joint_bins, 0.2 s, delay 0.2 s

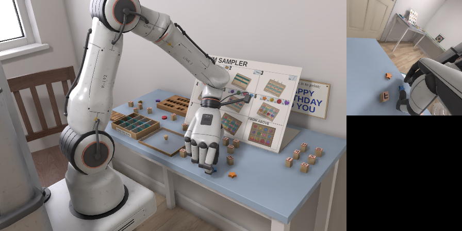R joints 11 17 118 -50 95 127, 387 -159 13, -4 -1 -100, -91 -40 4, 15, tips 24 41 155, 25 92 157, 9 62 105, -14 57 93, -30 56 84. Torso joints 418. Base. Camera -289 -693 623, 63 64 -43, 68 -73 -8

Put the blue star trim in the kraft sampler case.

129 130 128 130 125 128 29 128 128 128 128 128 128 128 128 128 128 128 128 128 128 128 128 128 128 128
